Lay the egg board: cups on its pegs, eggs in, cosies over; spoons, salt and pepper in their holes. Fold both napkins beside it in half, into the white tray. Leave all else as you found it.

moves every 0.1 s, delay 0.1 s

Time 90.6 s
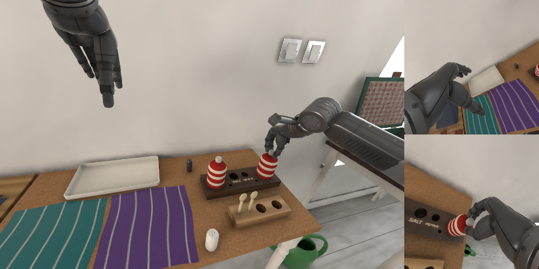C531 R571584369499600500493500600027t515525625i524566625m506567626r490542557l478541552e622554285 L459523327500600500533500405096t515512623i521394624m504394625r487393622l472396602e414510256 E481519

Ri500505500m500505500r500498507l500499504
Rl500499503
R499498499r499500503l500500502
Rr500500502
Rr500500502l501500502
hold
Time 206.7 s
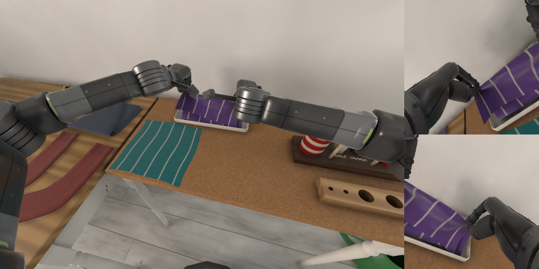C548 R530589368501589546525456586000t514535623i522546624m506553622r490543556l478542551e592555283 L482582382501589546463543417000t519461624i528450626m505459622r490457556l478458551e404553300 E512536

hold
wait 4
R501499500 L501500499
R501500501 L501501500500500499500
R502501503500499499500 L501502501500499499500
R502502504 L501503502501498498500
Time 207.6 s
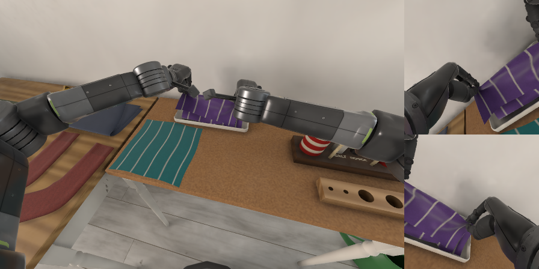C548 R530589369500589546525456586000t514535623i522546624m506553622r490543556l478542551e591555283 L482582383501589546464543417000t519461624i528450626m505459622r490457556l478458551e404553300 E512536

R503502505501499498500 L502505503501498498500
R503502506501498498500 L503507504501498498500
R504503508501498498500 L503507504501498498500
R504503509501498498500 L503508504501498498500
R504504508501497497500 L502508504500497497500
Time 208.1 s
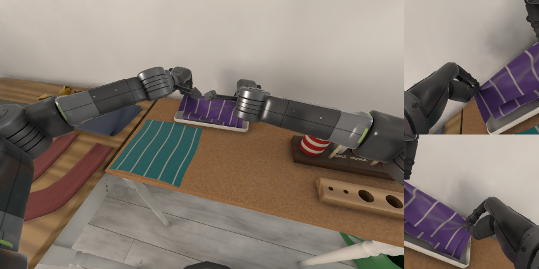C548 R531591373502589546521454586000t514535623i522546624m506553622r490543556l478542551e591556284 L483586385503588547468545417000t519461624i528450626m505459622r490457556l478458551e405556301 E512536

R504504508501497497500 L502508504501497497500
R504505508501497497500e498500501 L502509503501497497500
R503506508501498498500e497500502 L502509503501497498500
R503505507501497498500 L502508502501497498500
R503506506501497498500 L502509501501497498500
